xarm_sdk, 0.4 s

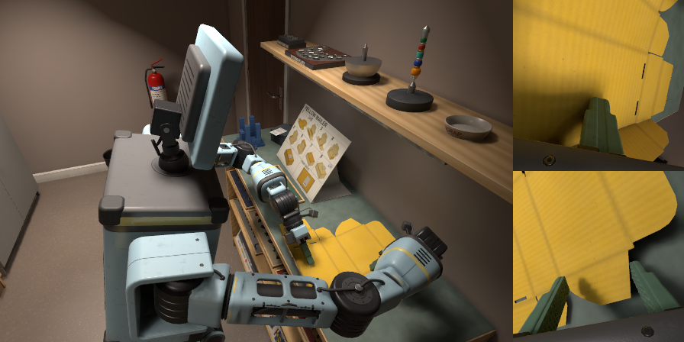R 614 -140 50, -7 44 -90, 97 -16 -16, 72. L 417 -21 16, 21 -65 -73, -8 -76 65, 0. Base. Camera 79 -664 848, 21 81 -55, 96 -27 -3
right.set_servo_cartesian([614.3, -139.6, 50.1, -170.1, -24.7, 76.2])
right.set_gripper_position(554)
left.set_servo_cartesian([417.1, -21.1, 16.4, 138.5, -12.3, 4.4])
left.set_gripper_position(0)
base.move(0.0, 0.0, 0.0)

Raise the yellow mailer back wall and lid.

right.set_servo_cartesian([598.2, -131.8, 74.2, -163.4, -35.6, 61.8])
right.set_gripper_position(541)
left.set_servo_cartesian([417.0, -19.9, -2.3, 140.3, -11.7, 4.4])
base.move(0.0, 0.1, 0.0)
